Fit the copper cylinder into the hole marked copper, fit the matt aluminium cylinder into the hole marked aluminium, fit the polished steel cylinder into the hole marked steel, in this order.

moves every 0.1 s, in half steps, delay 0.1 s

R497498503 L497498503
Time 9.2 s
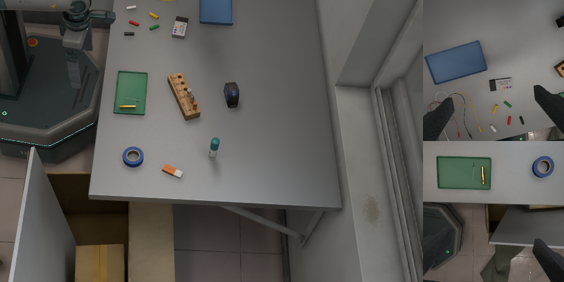C556 R445824521500600500489500401128e363739502 L530804624500600500489500401128e491756697

R497502503 L498502504
R497514503e506518498 L498516504e499520493
R500532503e506536498 L498534504e501538494
R500550503e506552498 L498552501e501552494
R498558501e507558497 L498558501e502558496
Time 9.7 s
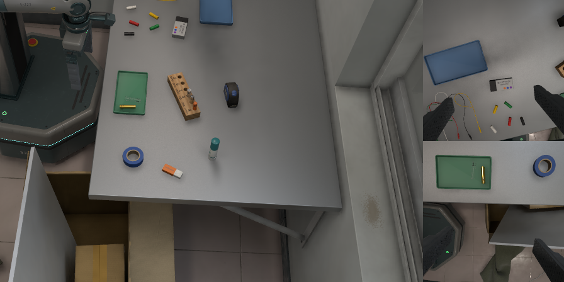C556 R444827521500600500489500401128e364741501 L530807624500600500489500401128e491759698

R497554503e505554496 L497554503e502554496
R497546503e504550499 L497546503e499550496
R497544503e504550499 L498544504e499550496
R498546501e504550499 L498546504e499552493
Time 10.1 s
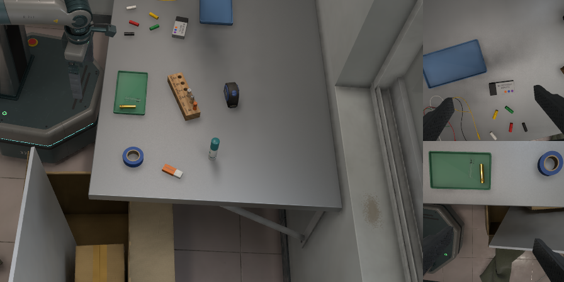C556 R445837521500600500489500401128e364751501 L530817624500600500489500401128e491769698

R498546501e504552499 L497546503e499552493
R498538501e503548500 L498538501e497546493
Re501532502 Le495530491
hold
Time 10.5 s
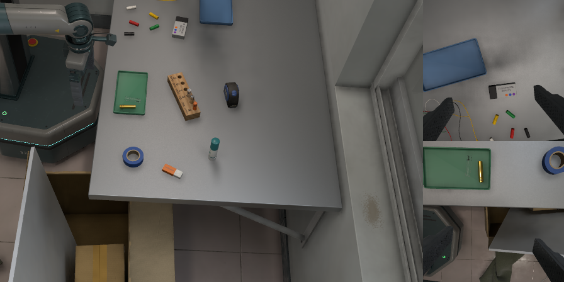C556 R445846521500600500489500401128e364759501 L530826624500600500489500401128e491777698

hold
hold
hold
R517500505499502498469
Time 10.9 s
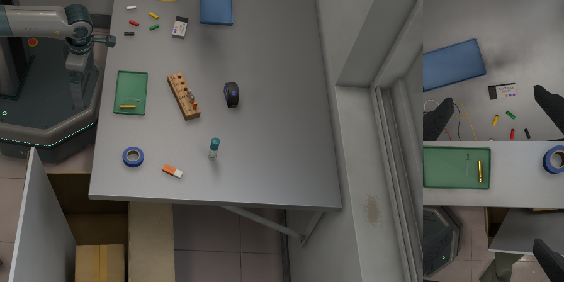C556 R445846521500600500489500401128e363761502 L530826624500600500489500401128e491779697

R538498508499508498460 L497500503
R564496513497514497460
R588492517496522495460
R608492519495530494465
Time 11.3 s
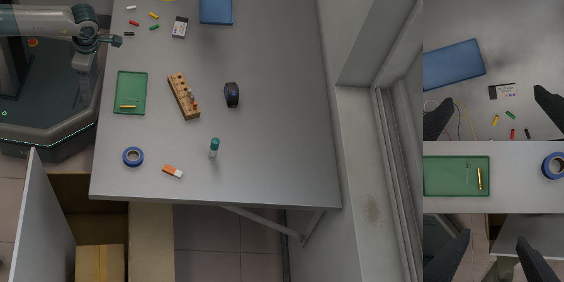C556 R450846522501600499484500401071e370759502 L530827624500600500489500401128e491779697

R619492520494538489500
R624492520493542488500
R624490520493544488500
R624490520493544488500
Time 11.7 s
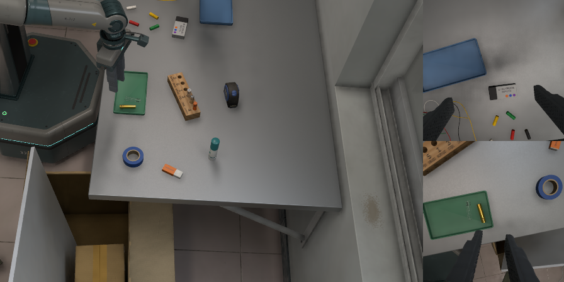C556 R471845525504600495464497407036e390750508 L530827624500600500489500401128e491779697

R626492519493544488500e617486547
R626496519493544488500e613518529
R625502518493544488500e611542516
R623508519493544488500e609554515
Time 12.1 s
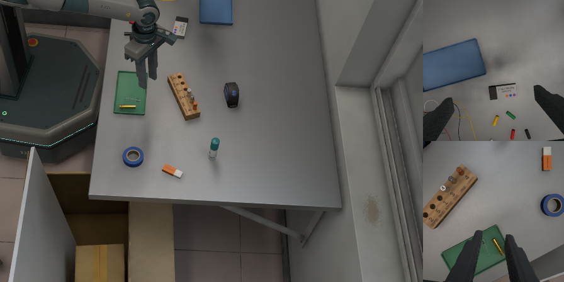C556 R493844529507599489440495420036e411746517 L530827624500600500489500401128e491779697

R622514517493544488500e610558522
R615524518493544488500e610552535
R605534516493544488500e603554538
R584544512493538488500e587548535
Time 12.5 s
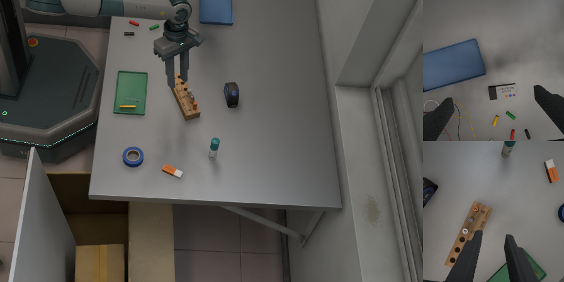C556 R515847532509598483420496440036e430755522 L530827624500600500489500401128e491779697

R560550508494532489500e569542532
R534546504495522491500e549530522
R517536502496514495500
R504520502497508497500
